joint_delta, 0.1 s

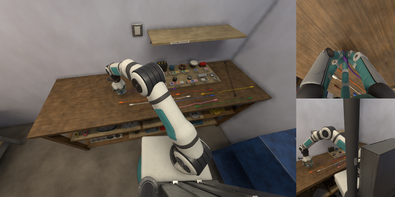R joints -39 46 74 -2 60 123, 571 403 44, 1 -3 -100, 13 -99 3, 13, tips 0 -17 146, 12 -3 149, 9 10 147, -9 10 146, -12 -4 149. Torso joints 587. Base. Camera 15 187 723, 58 -2 -81, -3 -100 0

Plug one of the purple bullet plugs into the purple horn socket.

R500500500500500500487t500510496i491498496m500500499r500500501l509498496 B500500500
